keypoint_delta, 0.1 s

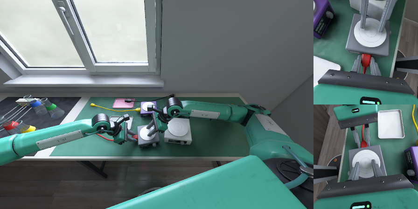R -42 514 318, -59 80 -11, -19 0 98, 36. L -130 556 300, 57 81 11, 19 0 -98, 27. Base. Camera 581, 0 70 72, 100 0 0

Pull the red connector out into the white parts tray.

R501516500507505496506505505 L483500498492501525502501474 B500500500
